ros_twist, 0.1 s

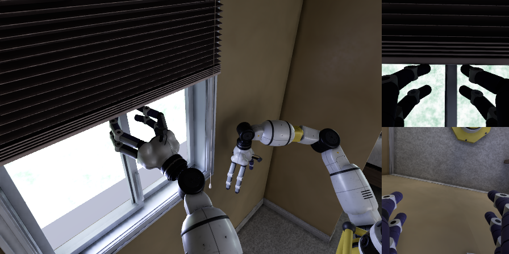R 735 -355 1098, 0 0 -100, 0 100 0, 202, tips 29 -117 235, 29 116 235, -29 116 235, -29 -116 235. L 990 223 1739, 92 -20 33, -22 -98 0, 71, tips 30 49 235, 29 -48 235, -29 -48 234, -29 49 234. Camera 391 727 2170, 46 -71 -54, -85 -53 -2

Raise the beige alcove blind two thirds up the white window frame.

right_twist: {linear: {x: 0.000, y: 0.002, z: 0.000}, angular: {x: 0.00, y: 0.00, z: 0.00}}
right_gripper: {position: 0.202}
right_thumb: {thumb_x: 0.000, thumb_y: 0.000, thumb_z: 0.000}
right_index: {index_x: 0.000, index_y: 0.000, index_z: 0.000}
right_middle: {middle_x: 0.000, middle_y: 0.000, middle_z: 0.000}
right_ring: {ring_x: 0.000, ring_y: 0.000, ring_z: 0.000}
left_twist: {linear: {x: -0.001, y: 0.001, z: 0.004}, angular: {x: 0.00, y: 0.00, z: 0.00}}
left_gripper: {position: 0.075}
left_thumb: {thumb_x: 0.000, thumb_y: 0.000, thumb_z: 0.000}
left_index: {index_x: 0.000, index_y: 0.000, index_z: 0.000}
left_middle: {middle_x: 0.000, middle_y: 0.000, middle_z: 0.000}
left_ring: {ring_x: 0.000, ring_y: 0.000, ring_z: 0.000}
